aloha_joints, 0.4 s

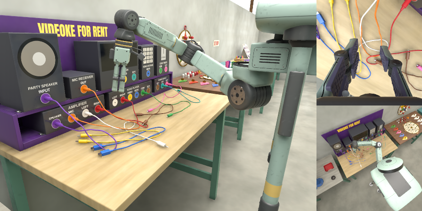R joints 34 107 -66 101 106 -102 38, 680 175 186, 13 9 -99, 56 -83 0, 38. Torso joints 560. Base. Camera 122 804 369, 49 -82 -31, -86 -52 1
[0.590, 1.865, -1.149, 1.759, 1.854, -1.782, 0.672, 0.31, 0.560, 0.000, 0.000, 0.000]

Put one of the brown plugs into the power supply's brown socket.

[0.591, 1.864, -1.149, 1.759, 1.854, -1.782, 0.670, 0.31, 0.560, 0.009, -0.072, -0.002]
